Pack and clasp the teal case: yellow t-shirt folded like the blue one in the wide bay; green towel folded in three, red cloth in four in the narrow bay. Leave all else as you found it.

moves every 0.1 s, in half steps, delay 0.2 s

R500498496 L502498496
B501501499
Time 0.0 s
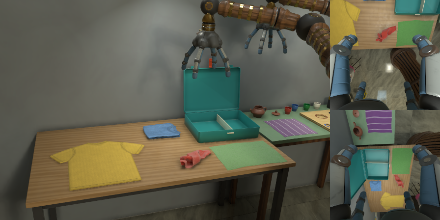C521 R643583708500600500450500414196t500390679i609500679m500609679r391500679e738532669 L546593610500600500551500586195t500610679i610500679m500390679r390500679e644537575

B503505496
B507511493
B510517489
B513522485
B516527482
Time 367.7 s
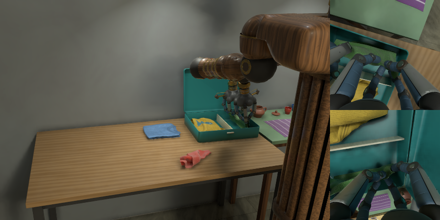C521 R617698748515598514561480576002t500491677i538500679m499512679r467500679e680583677 L628693709517598506596484478000t500509678i530500679m500490678r473500679e544595634

R486480494498502508500 L484474494496498510500
R486482494498502508500 L484478494496498510500
R482486494498502510500 L482482494498498510500
R480488493496502512500 L480484493498498510500
R480488493496502512500 L478484493496498510500
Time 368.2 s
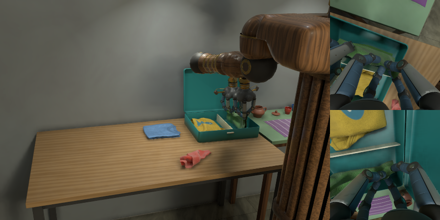C521 R613694747507599512564486575002t500491677i538500679m499512679r467500679e683581678 L624686708509600503598491480000t500509678i530500679m500490678r473500679e544589635

R480488493498502512500 L476486491496498512500
R478490491498502512500 L478488491496498512500
R480492491498502512500 L478488491498498512500
R482494494498502512500 L480490493498498512500
R484494494498502512500 L482492494496498512500
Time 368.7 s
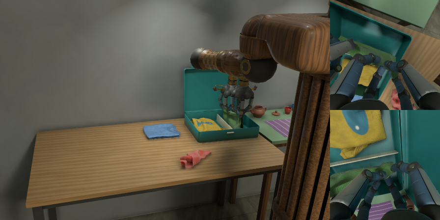C521 R607692745497600508567496574001t500491677i538500679m499512679r467500679e686582678 L617683706499600500598501482000t500509678i530500679m500490678r473500679e545584636

R488496494496502512500 L488494496496498512500
R494498496496502512500 L492498498498498512500
R498504498498500512500 L498506496498500512500
R498506498498500512500 L500514496496500512500
R498508498498500512500 L500520498496500512500
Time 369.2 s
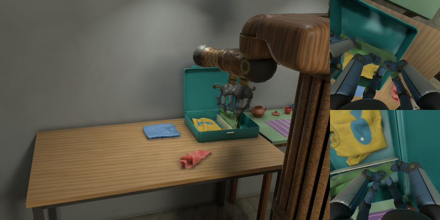C521 R603691744486599505568506573001t500491677i538500679m499512679r467500679e690584679 L613682706488599497598511484000t500509678i530500679m500490678r473500679e550582638

R500512496498500512500 L500522498498500510500
R504516496498498508500 L504526498500502508500
R508518498500496504500 L508528498500502504500
R512518500502496502500 L514528498500504502500
R514516500502496500500 L516524500500504500500
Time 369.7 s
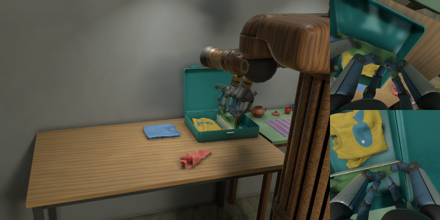C521 R603695744477597502566514574001t500491677i538500679m499512679r467500679e694590678 L614689706479598494597519483000t500509678i530500679m500490678r473500679e559585640

R518514500502496498500 L520520503500502498500
R520512501504496498500 L522516505500502496500
R520510501504496496500 L522514503502504496500
R516506500504496494500 L520514501502504494500
R512504500502496494500 L514512500502504494500
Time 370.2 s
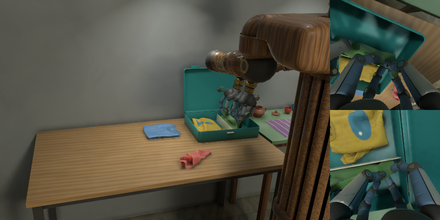C521 R608700746477597503563512577001t500491677i538500679m499512679r467500679e697592678 L619695707480598494596518480000t500509678i530500679m500490678r473500679e565589641

R510504500502496494500 L510508500502504494500
R508504498502498494500 L508506500
R504502498 L506504498502502496500
R502498498 L504502498
hold
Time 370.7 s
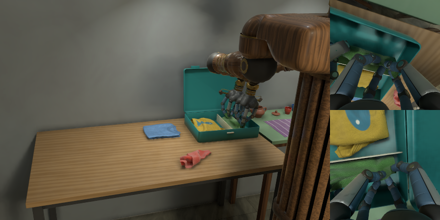C521 R612702746482598505561507579001t500491677i538500679m499512679r467500679e696591678 L624698708485599496596514477000t500509678i530500679m500490678r473500679e566591641

hold
hold
R500498496502498496500 L502498498500500496500
R502500498502498494500 L506500498500500494500
R504500498502500492500 L510504498502500492500
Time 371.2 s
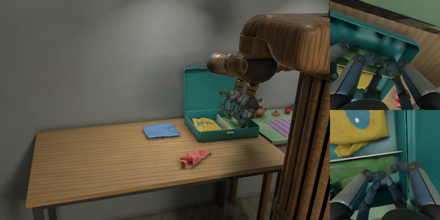C521 R612702747483598505561506579001t500491677i538500679m499512679r467500679e696591678 L624699708486599496596512477000t500509678i530500679m500490678r473500679e565592641

R508502498504500488500 L514506500504502488500
R508502498504500486500 L514506500504502486500
R506502498504500486500 L512506500504502484500
R506502498504500486500 L510506500504502484500
R508500498504498486500 L508506498504500484500
